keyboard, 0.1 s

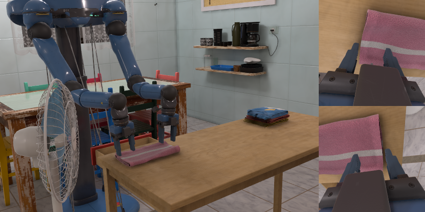R -169 515 1425, 8 100 6, -82 10 -57, 58. L 15 515 1553, -8 100 -5, -82 -9 -57, 58. Base. Camera 1348, -1 22 98, 100 4 0

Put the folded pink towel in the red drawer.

R> f6 L> f6 s1 j1
